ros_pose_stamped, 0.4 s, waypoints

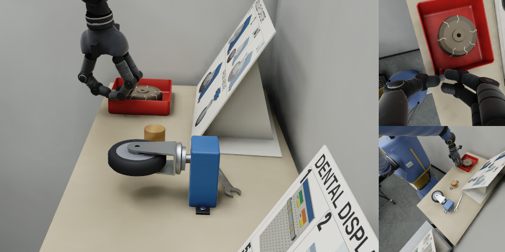R 518 254 48, 12 14 -98, 94 -32 7, 3, tips 0 -15 159, 15 13 160, -15 9 159. Base. Camera 655 -967 494, 4 92 -39, 100 -2 4
pose: {position: {x: 0.5181, y: 0.2544, z: 0.0479}, orientation: {x: -0.809, y: -0.581, z: -0.091, w: 0.021}}
gripper: {position: 0.0033}
thumb: {thumb_x: 0.0000, thumb_y: -0.0146, thumb_z: 0.1586}
index: {index_x: 0.0152, index_y: 0.0134, index_z: 0.1604}
middle: {middle_x: -0.0152, middle_y: 0.0090, middle_z: 0.1591}
base: {forward: 0.0000, left: 0.0000, turn_left: 0.000}

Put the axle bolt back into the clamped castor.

pose: {position: {x: 0.5223, y: 0.2511, z: 0.0996}, orientation: {x: -0.809, y: -0.581, z: -0.092, w: 0.021}}
gripper: {position: 0.0005}
thumb: {thumb_x: 0.0000, thumb_y: -0.0133, thumb_z: 0.1574}
index: {index_x: 0.0152, index_y: 0.0103, index_z: 0.1588}
middle: {middle_x: -0.0152, middle_y: 0.0082, middle_z: 0.1591}
base: {forward: 0.0001, left: 0.0000, turn_left: 0.000}
